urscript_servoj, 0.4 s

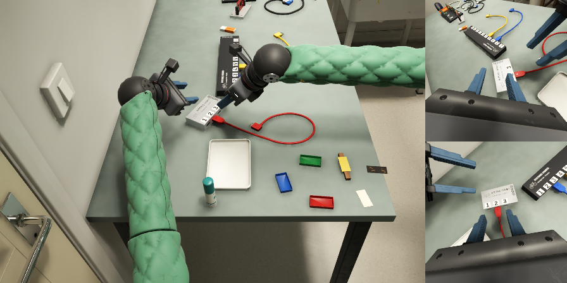R joints 57 45 -65 96 -133 56 -148, 931 -222 911, 61 22 -77, 33 -94 0, 44. L joints 49 -1 -29 61 61 -64 102, 1014 -150 923, 27 -77 -57, -91 -2 -41, 44. Torso joints 739. Camera 283 227 1580, 59 -35 -73, -59 -80 -9
servoj([0.9877, 0.7771, -1.1397, 1.6720, -2.3297, 0.9849, -2.5794]) # right
rq_move(154) # right
servoj([0.8534, -0.0090, -0.5073, 1.0600, 1.0679, -1.1247, 1.7720]) # left
rq_move(153) # left
set_torso([0.739])

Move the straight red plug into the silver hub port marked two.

servoj([0.9875, 0.7795, -1.1394, 1.6750, -2.3288, 0.9848, -2.5793]) # right
servoj([0.8506, -0.0080, -0.5074, 1.0631, 1.0681, -1.1243, 1.7717]) # left
